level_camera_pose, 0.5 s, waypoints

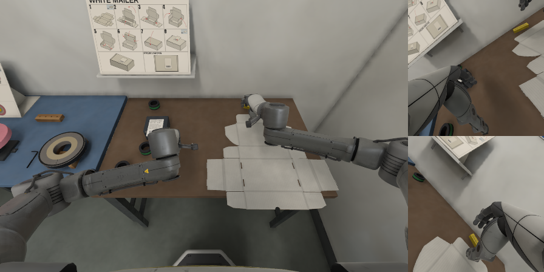R 201 581 599, 1 92 38, -26 -37 89, 59, tips 13 13 134, 25 88 135, 6 89 135, -11 89 131. L -109 605 401, 0 100 -1, 12 -1 -99, 97, tips 9 5 134, 25 -108 136, 6 -107 135, -11 -108 132. Base. Head 0 52. Camera 779, 0 79 62, 100 0 0
R550645400501592538474463589059t500500500i500500500m500500500r500500500 L473651350500600499512499401097t500500500i500500500m500500500r500500500 B500500500 E500500

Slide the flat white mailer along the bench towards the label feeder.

R597661384501599512478489597059m500499500 Lt501499500i500501500r500501500
